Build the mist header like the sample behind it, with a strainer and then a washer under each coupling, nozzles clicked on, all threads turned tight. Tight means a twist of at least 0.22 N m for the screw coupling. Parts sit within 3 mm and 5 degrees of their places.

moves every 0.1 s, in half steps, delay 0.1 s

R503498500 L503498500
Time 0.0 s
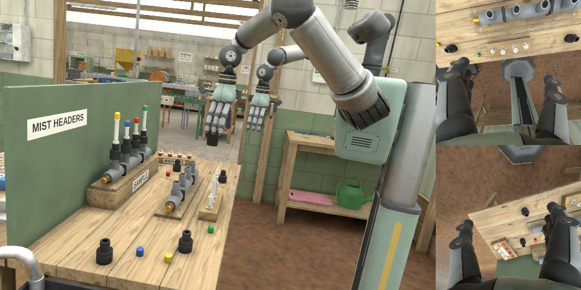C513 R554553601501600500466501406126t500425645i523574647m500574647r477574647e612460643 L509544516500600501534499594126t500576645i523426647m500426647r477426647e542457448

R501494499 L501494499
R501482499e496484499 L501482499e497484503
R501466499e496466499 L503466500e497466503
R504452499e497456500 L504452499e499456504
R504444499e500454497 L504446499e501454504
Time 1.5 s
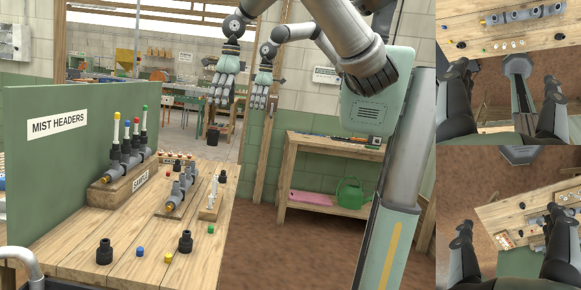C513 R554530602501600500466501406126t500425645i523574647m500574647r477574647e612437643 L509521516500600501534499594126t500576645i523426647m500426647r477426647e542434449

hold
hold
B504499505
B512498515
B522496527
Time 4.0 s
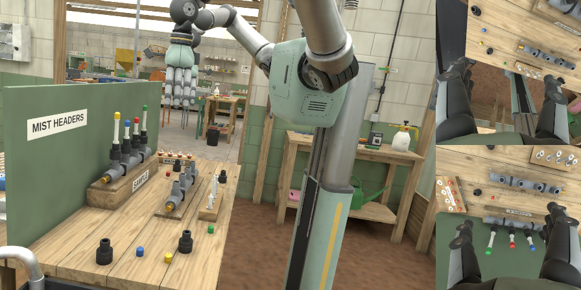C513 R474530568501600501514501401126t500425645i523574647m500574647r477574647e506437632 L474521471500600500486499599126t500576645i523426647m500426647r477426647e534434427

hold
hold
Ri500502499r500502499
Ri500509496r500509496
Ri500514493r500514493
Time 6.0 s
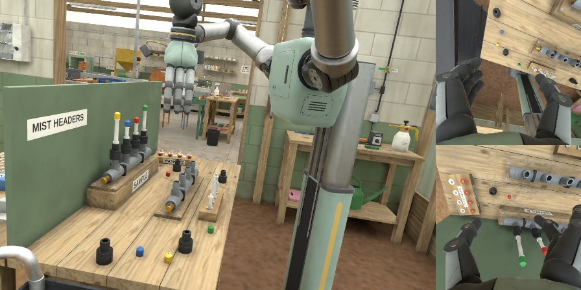C513 R467545599501600499509498400091t500442645i523603629m500551646r477603629e514450652 L479521439499600501486499599092t500558646i523449647m500449647r477449647e548439412

R482554588t500507500m500489500e515558544 L514498411t500493500i500511500m500511500r500511500e524508482
R482554588499504501500t500508500m500489500 L512498424t500492499i500511500m500511500r500511500
R482556588t500509500m500488500 L510498448t500491499i500512500m500512500r500512500
R482558588501504501500t500509499m500488500e514552528 L506498469t500490500i500510500m500510500r500510500
R484560586t500509500m500488500e511558526 Lt500490500i500505500m500505500r500505500
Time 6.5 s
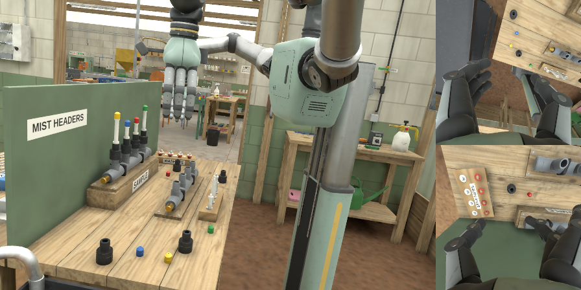C513 R462560622501600498506498400065t500452645i523603629m500534647r477603629e519465663 L481521421499600501486499599065t500548645i523465647m500465647r477465647e554441408

R484560586500502500500t500509500m500488500e511556523 L503500497499500499500t500490500i500504500m500504500r500504500
R482560585499504501500t500509500m500489500e507552516 Lt500490500
R484562580t500510500m500495500e504542510 Lt500498499
R485566579500504503500t500511500m500495500e500540506 Lt500487497i500508498m500508498r500508498
R485568576t500512500e496540501 Lt500498500i500500499m500500499r500500499
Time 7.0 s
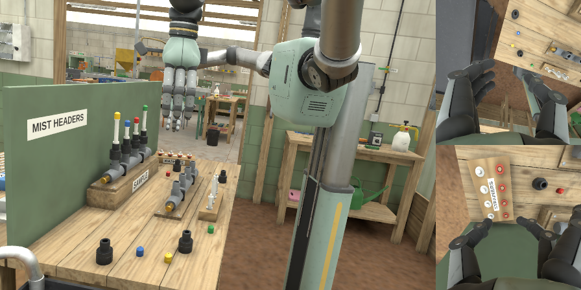C513 R456578644501600497503497400040t500465645i523603629m500522647r477603629e521478668 L481521421500600500486500599050t500537645i523470647m500470647r477470647e554441408

R487570572501504501500t500512500e489540497 Lt500496500i500499500m500499500r500499500
R488564559t500505499m500496499e484540496
R493552541499502501500t500513496i500496503m500479492r500496503
R498536521499502501500t500502500i500500501m500501500r500500501
R501514507t500504501m500505502
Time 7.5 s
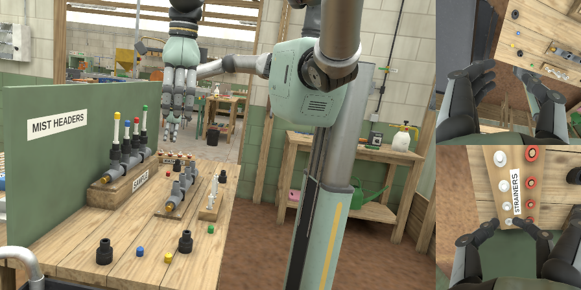C513 R453594658500600496500496400013t500478643i523601630m500509643r477601630e519487667 L481521421500600500486500599047t500533644i523469647m500469647r477469647e554441408

hold
hold
R501498499t500501500
hold
L503498500
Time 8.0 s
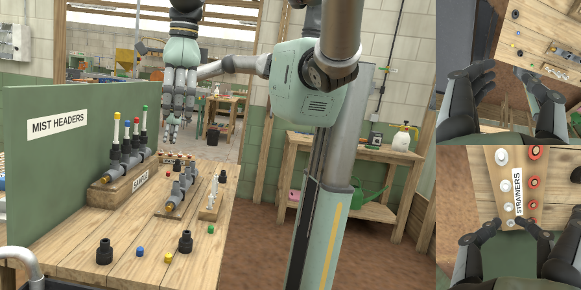C513 R453594658500600496500496400023t500479645i523602629m500519647r477602629e519487666 L481521421500600500486500599047t500533644i523469647m500469647r477469647e554441408

L504498499
hold
hold
hold
R504520496
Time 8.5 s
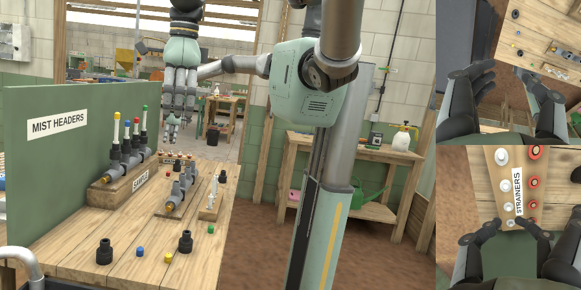C513 R453594658500600496500496400023t500479645i523602629m500519647r477602629e519487666 L482521421500600500486500599047t500533644i523469647m500469647r477469647e554441408

R506542494
R506554494
R503552494501500501500
R503538497
R503522500
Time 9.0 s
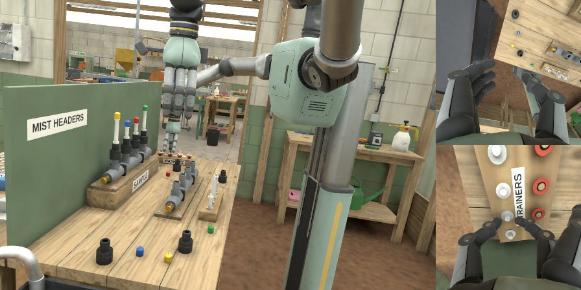C513 R454607657500600497500497400023t500479645i523602629m500519647r477602629e515492664 L481521421500600500486500599047t500533644i523469647m500469647r477469647e554441408

R503508500
R501500499
hold
hold
R500502497500498500500t500501500m500498500
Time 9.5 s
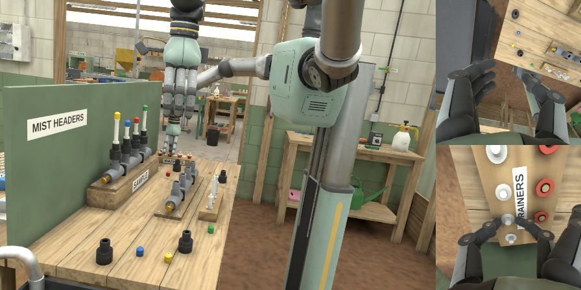C513 R454608658500600497500497400023t500479645i523602629m500519647r477602629e515493664 L482521421500600500486500599047t500533644i523469647m500469647r477469647e554441408

R500504497t500505500m500494500
R500504497500496500500
Rm500495500
R500504497497496500500t500505500
R501504499497496500500t500502499m500496498
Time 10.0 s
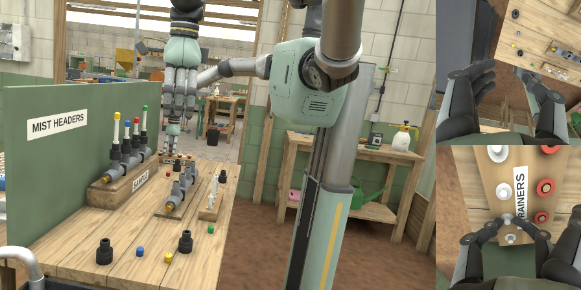C513 R454608657500600497502497400015t500482645i523602629m500514647r477602629e514493663 L482521421500600500486500599047t500533644i523469647m500469647r477469647e554441408

R501504499499496501500t500506498i500497503m500489496r500497503
R501500499500496500500t500507497i500494505m500487495r500494505
R503484500t500508497m500488495
R503462497i500494505m500487495r500494505
R504436487499494501500t500509497i500494505m500486494r500494505
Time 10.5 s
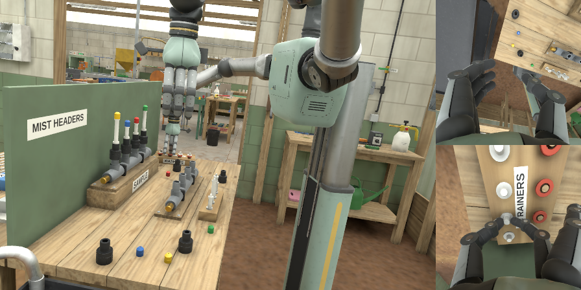C513 R453605657500600497505497400010t500484644i523597634m500511646r477597634e516491664 L481521421500600500486500599047t500533644i523469647m500469647r477469647e554441408

R509424472499488501500i500493505m500485493r500493505
R513428442500486500500t500510496m500485493 L504498499
R515442415500484497500e494476497
R516456400500484497500i500495503r500495503e483480489
R516464394500486500500t500508497i500494504m500488495r500494504e479484484
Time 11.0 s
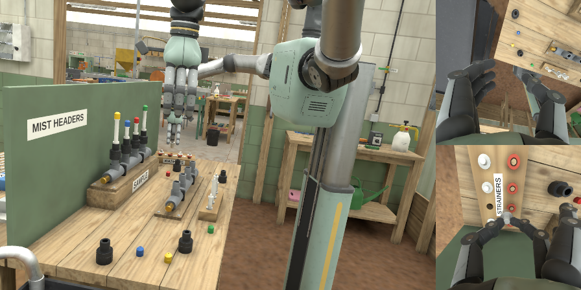C513 R456588640501600497518497402007t500485644i523589640m500509645r477589640e518485666 L482521421500600500486500599047t500533644i523469647m500469647r477469647e554441408

R518470393500486500500t500505499i500494504m500493498r500494504e472486480
R521474393499486499500t500504499i500497502m500495498r500497502e466486477
R519476394499486499500i500501499r500501499e461488471
R521480390500486500500t500504499i500503498r500503498e455488466
R519484388500488500500e451490459
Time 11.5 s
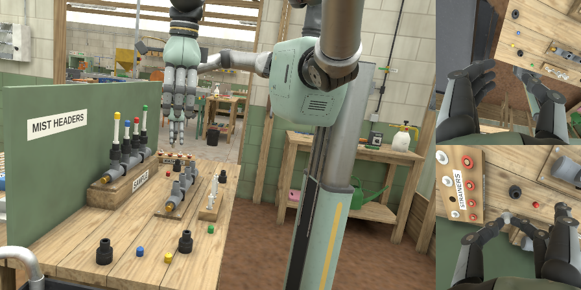C513 R461581611501600497531497405008t500484644i523585642m500510646r477585642e510481660 L482521421500600500486500599047t500533644i523469647m500469647r477469647e554441408

R519484388499488499500i500500499r500500499e445488447
R519486391499486499500
R521484390499486501500
R522488391499488501500i500498501m500495498r500498501
R521490390499488499500i500499501r500499501e446492425
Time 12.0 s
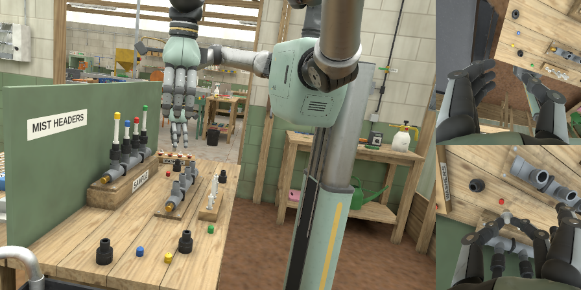C513 R466578581501600497542497409008t500484644i523585641m500510646r477585641e496479644 L482521421500600500486500599047t500533644i523469647m500469647r477469647e554441408

R518490393499486499500e448490416
R519490391500486500500t500503499i500501500r500501500e453494415
R521492393500488500500e457498408
R521492390499488499500e463496405
R521492390497486500500
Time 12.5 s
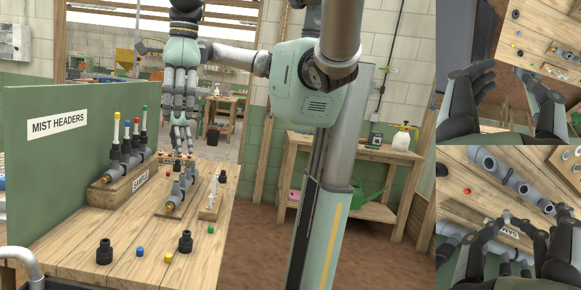C513 R471576551502600498553497415008t500484644i523585642m500510646r477585642e483477620 L482521421500600500486500599047t500533644i523469647m500469647r477469647e554441408

R522496391499486501500e475488395
R519496394499486501500i500501499r500501499e483482391
R518496393499486501500e490488392
R519500394500484500500e495502395
R521502398500484500500e502506397
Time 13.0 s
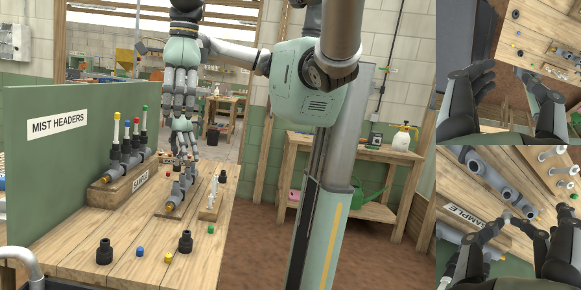C513 R476575521502600498564497423008t500484644i523586641m500510646r477586641e479474590 L482521420500600500486500599047t500533644i523469647m500469647r477469647e554441408

R516504417497486500500
R512504441497488500500
R507502470499492501500
hold
R503498503
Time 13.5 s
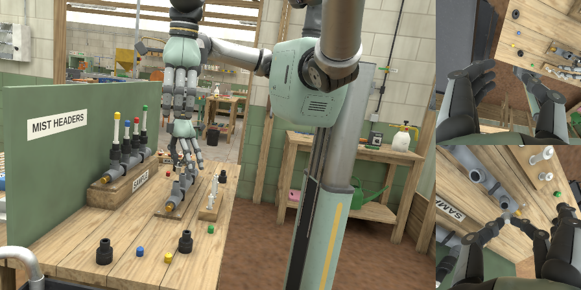C513 R479577507502600498571497429008t500484644i523586641m500510646r477586641e481476577 L482521421500600500486500599047t500533644i523469647m500469647r477469647e554441408

hold
hold
hold
R503498503m500496499
hold
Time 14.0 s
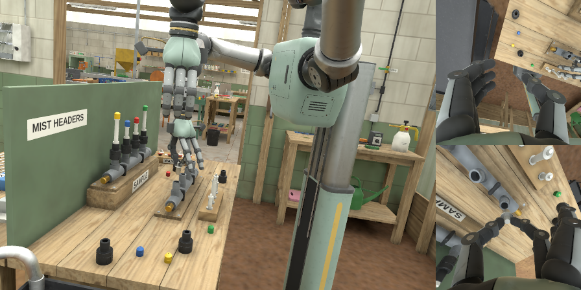C513 R479576507502600497571497429009t500484644i523586641m500510646r477586641e481476577 L482521420500600500486500599047t500533644i523469647m500469647r477469647e554441408

hold
R501498504t500504498m500495498
Rt500504499i500501499r500501499
Rt500503499i500502499r500502499
R500506506497500497500m500496499
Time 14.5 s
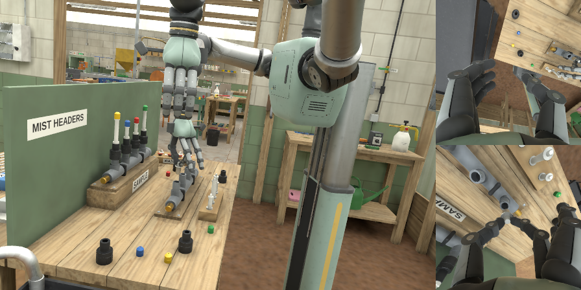C513 R479576507502600497571497429009t500485644i523587640m500511646r477587640e481476577 L482521421500600500486500599047t500533644i523469647m500469647r477469647e554441408

R497524511493500493500i500502499r500502499
R496534516492500494500i500502499r500502499
R498530510
R501524504i500502499r500502499
R503520500
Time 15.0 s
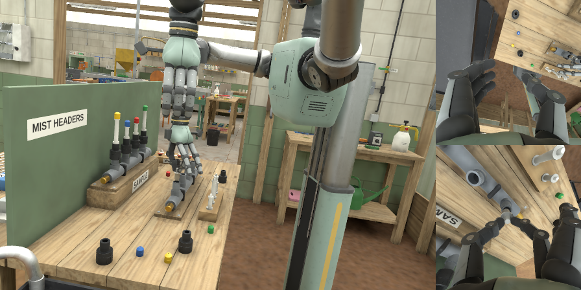C513 R478584509505600493571491430009t500485644i523590639m500511647r477590639e479481581 L481521421500600500486500599047t500533644i523469647m500469647r477469647e554441408

R504520501
R503520503
R500520503
R500520503
R503516503
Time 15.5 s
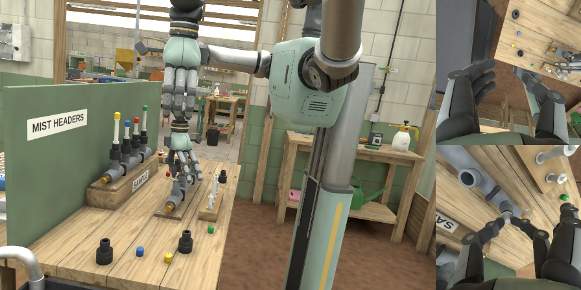C513 R478590509505600493571491430009t500485644i523591639m500511647r477591639e479485580 L482521421500600500486500599047t500533644i523469647m500469647r477469647e554441408

R503506503
hold
hold
R501500504500502500500t500501499m500498499
Rt500499500m500499500
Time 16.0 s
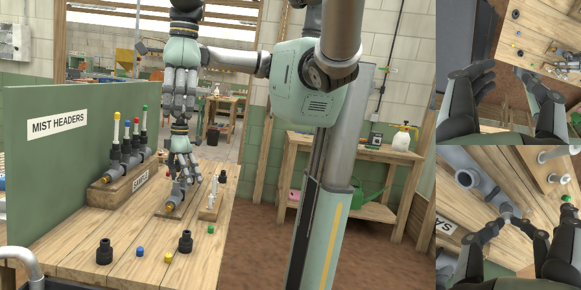C513 R478591509505600493570491429009t500485644i523591639m500511647r477591639e479486580 L482521421500600500486500599047t500533644i523469647m500469647r477469647e554441408

R503500503500502500500m500501500
R503498503500504500500t500499500
R503498503500504500500t500499500m500501500
R501496501500504500500t500498500m500502500
R500480503t500495500i500501499m500505500r500501499
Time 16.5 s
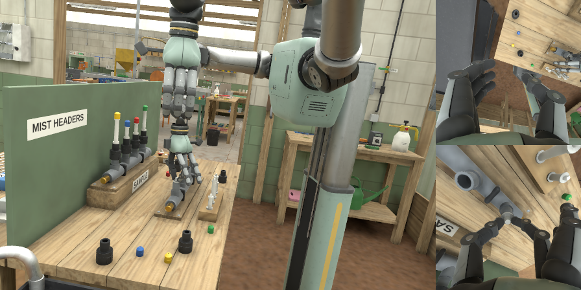C513 R478590509505600493568491427012t500483644i523591639m500513647r477591639e479486581 L482521421500600500486500599047t500533644i523469647m500469647r477469647e554441408

R500462508500504500500t500495500i500506496m500507500r500506496e500476508
R498466535500510500500i500509493r500509493e497472534
R495480566500518500500t500499501i500509493r500509493
R488492590501520501500i500506495r500506495
R485500607501518501500i500504496r500504496
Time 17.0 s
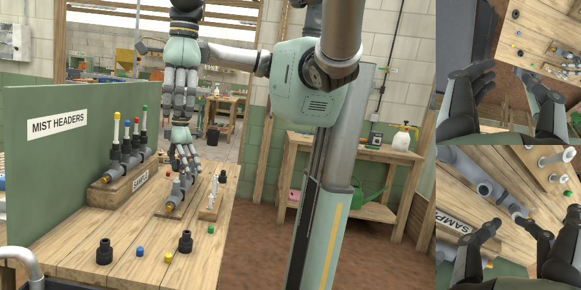C513 R476584521504600493559492420023t500479645i523600631m500519647r477600631e479481593 L482521420500600500486500599047t500533644i523469647m500469647r477469647e554441408

R485502607501518499500
R485504607501518499500
R485504605501516501500e519494588
R485504607501514501500e525492588
R483504609503514500500i500501500r500501500e529498587
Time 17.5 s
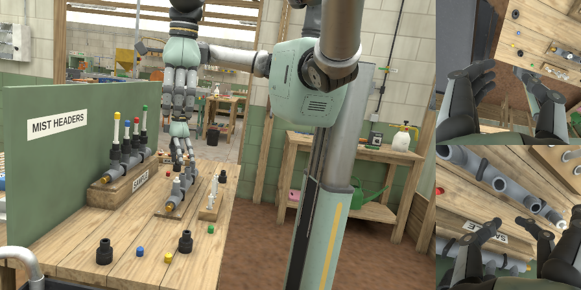C513 R472585550503600493546493412023t500479645i523602629m500520647r477602629e483481620 L482521421500600500486500599047t500533644i523469647m500469647r477469647e554441408

R482508610503516500500e532502581
R482508607503516500500e535502575
R482508607500514500500e540500575
R482510607500514500500
R481508606501514501500
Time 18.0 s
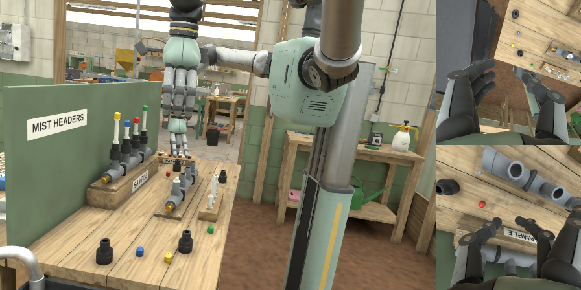C513 R466588579502600494533493406023t500479645i523603629m500520647r477603629e494481642 L482521421500600500486500599047t500533644i523469647m500469647r477469647e554441408

R481508606503514500500
R479508604503514500500
R479510607503516500500
R481512606501516501500e538500539
R478512606501514501500e532502530
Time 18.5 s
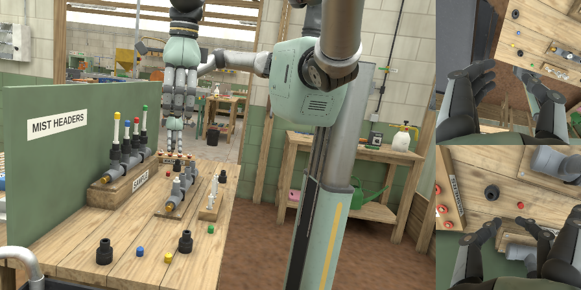C513 R460591608501600495519495402023t500479645i523603629m500520647r477603629e506483656 L482521421500600500486500599047t500533644i523469647m500469647r477469647e554441408

R476510602503514500500e524506521
R475512603503516500500e522518520
R472512603501516501500e520520517
R471514602503516500500
R467514600503516500500
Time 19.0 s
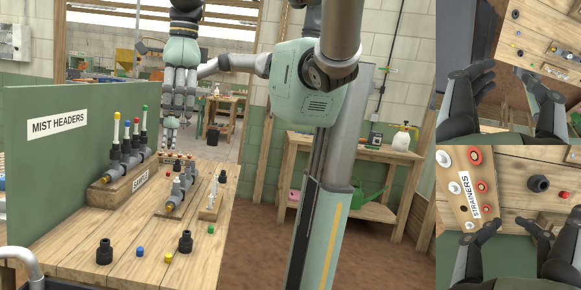C513 R452595636501600496505496400023t500479645i523603629m500520647r477603629e512486662 L482521421500600500486500599047t500533644i523469647m500469647r477469647e554441408

R464516594
R462516587501504501500
R465516568
R470512544
R483504520
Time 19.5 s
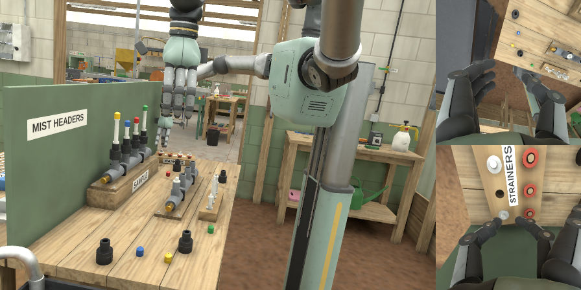C513 R442600656501600496500496400023t500479645i523603629m500520647r477603629e507490657 L481521421500600500486500599047t500533644i523469647m500469647r477469647e554441408

hold
hold
hold
hold
hold
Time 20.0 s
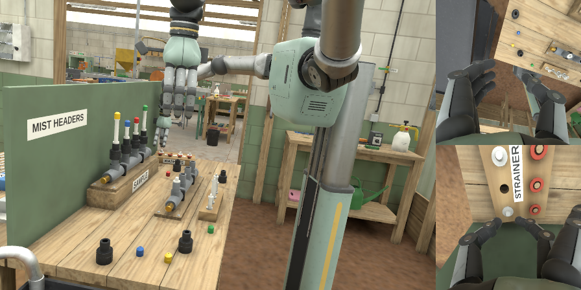C513 R441600657500600497500497400023t500479645i523603629m500520647r477603629e506490657 L482521421500600500486500599047t500533644i523469647m500469647r477469647e554441408

hold
R501498496
hold
hold
hold
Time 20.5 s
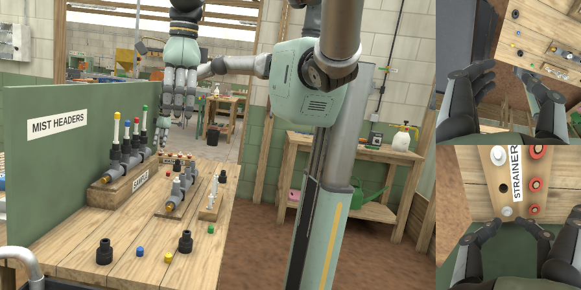C513 R441600657500600497500497400023t500479645i523603629m500520647r477603629e506490657 L482521421500600500486500599047t500533644i523469647m500469647r477469647e554441408

R503522500
R503542500
R503540500
R501526499
R504514499
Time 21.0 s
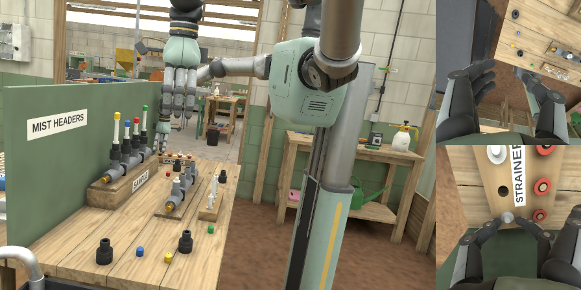C513 R441608657501600497500497400023t500479645i523603629m500520647r477603629e504495655 L481521421500600500486500599047t500533644i523469647m500469647r477469647e554441408

hold
hold
Rt500499500
Rt500502500m500498500
R503504500t500505500m500494500
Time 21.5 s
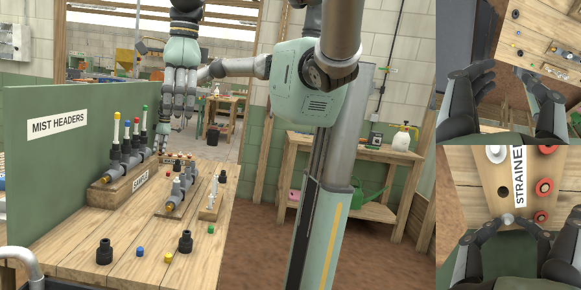C513 R441608657500600497500497400023t500479645i523603629m500519647r477603629e504495655 L482521421500600500486500599047t500533644i523469647m500469647r477469647e554441408

R503504500499498501500
R501504499497496500500t500505500m500495500
Rt500503499m500496499
R503506497500496500500t500507498i500498502m500490496r500498502
R503504497500496500500t500511496i500495504m500484493r500495504
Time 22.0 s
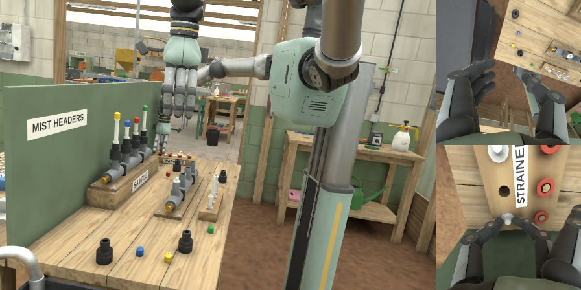C513 R441608657500600497502497400012t500483645i523602629m500513646r477602629e504495654 L482521421500600500486500599047t500533644i523469647m500469647r477469647e554441408

Rt500512496i500492506m500483493r500492506
R503500500499496499500t500511496i500493505r500493505
R504486501i500494505r500494505
R506466500i500493504m500483492r500493504
R506448494500496503500i500493504m500482492r500493504
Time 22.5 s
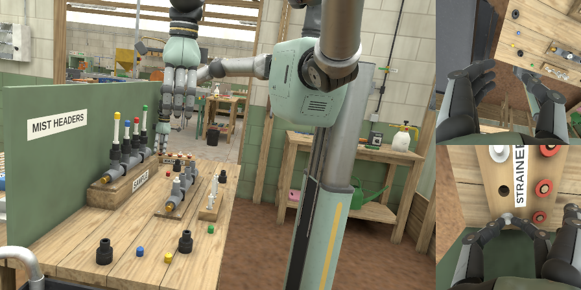C513 R441605657501600496505496400007t500486644i523593637m500511646r477593637e505493655 L481521421500600500486500599047t500533644i523469647m500469647r477469647e554441408

R509440480500492503500i500493504m500485493r500493504
R519442453500486500500t500508497i500493504m500486494r500493504
R526450424500482497500i500493504m500487494r500493504
R529458407500482500500t500507498i500493504m500487495r500493504
R531464403500484500500i500494503m500488495r500494503e501478499
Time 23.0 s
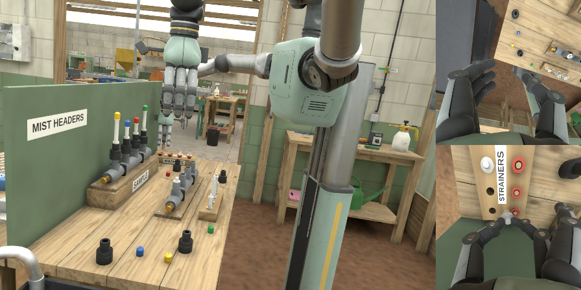C513 R446591642500600497518497402007t500486644i523582643m500511646r477582643e510486660 L482521421500600500486500599047t500533644i523469647m500469647r477469647e554441408

R532470401499484499500
R532474401499484499500t500506498m500490496
R532478401500486500500t500505498m500491496
R533478400500486500500t500504498i500501499m500493497r500501499
R533480400499486499500t500503499i500503498m500494498r500503498e471488473
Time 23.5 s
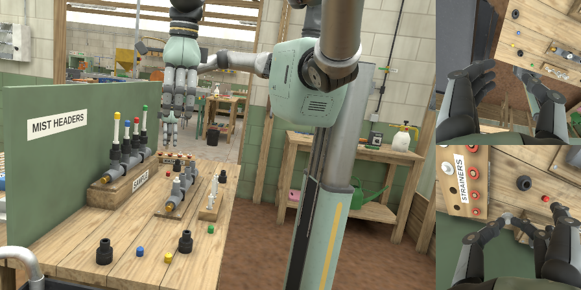C513 R454585615501600497532497405008t500485645i523578645m500511646r477578645e508483658 L482521421500600500486500599047t500533644i523469647m500469647r477469647e554441408

R532480398499486499500i500505497m500495498r500505497e464486463
R532482398500486500500t500504499i500506497m500494498r500506497e462488461
R533484400500486500500m500493497e459492456
R535482398499486499500e458492452
R535486401499486499500t500503499m500494498e457494444
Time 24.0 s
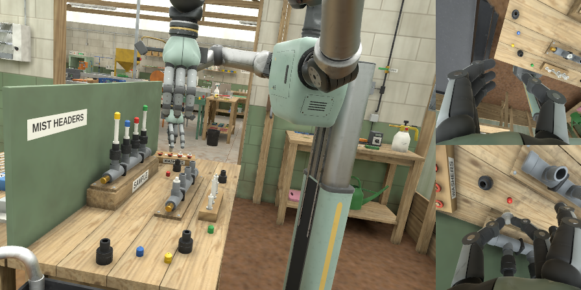C513 R463580588501600497544497410008t500485645i523584642m500511646r477584642e498479647 L482521421500600500486500599047t500533644i523469647m500469647r477469647e554441408

R533486400499486499500i500502499m500495498r500502499e457492439
R533486400500486500500i500504498m500496498r500504498
R533488400499486501500t500502499i500505498r500505498
R533488400497486500500i500505497r500505497
R533490400499484499500t500503499m500494498
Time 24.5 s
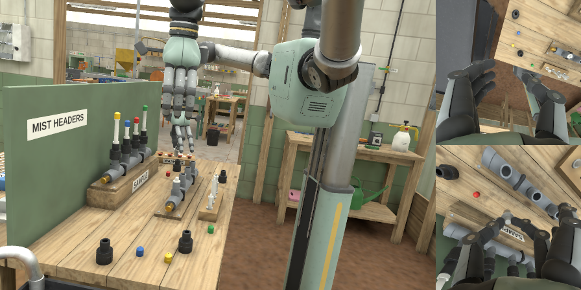C513 R472577560502600497556497417009t500485645i523589639m500511646r477589639e487478629 L482521421500600500486500599047t500533644i523469647m500469647r477469647e554441408

R533490403500484500500t500506498i500499500m500491497r500499500e467490409
R533494403500484500500t500507497i500495503m500489495r500495503
R532496404500482500500i500493504r500493504
R528500422497484500500t500506498i500493504m500491496r500493504
R522502445497486500500i500493503r500493503
